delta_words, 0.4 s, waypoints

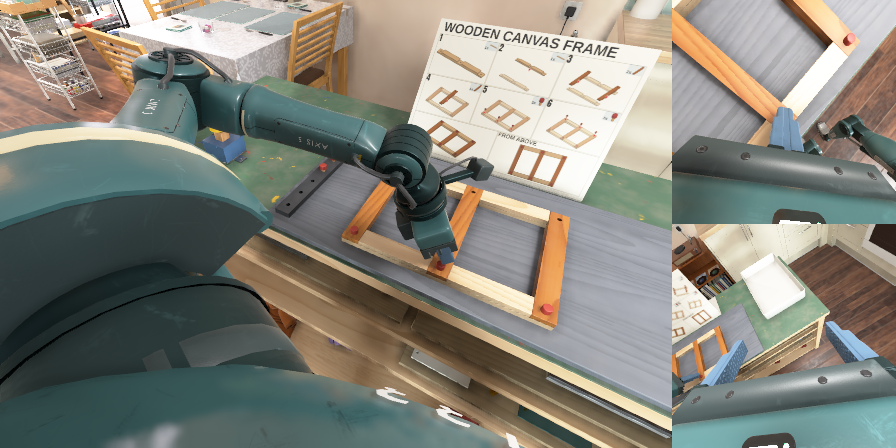R 487 49 -128, 57 65 51, 63 6 -78, 110. L 178 414 332, 46 89 -2, -2 -1 -100, 0. Base. Head 51 46. Camera 1335, 0 72 70, 100 0 0

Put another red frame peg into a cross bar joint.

R left 1 near 1 tipaway 0 L left 32 up 31 away 44 tipaway 1 ccw 10 tipright 1 open 26 B500500500
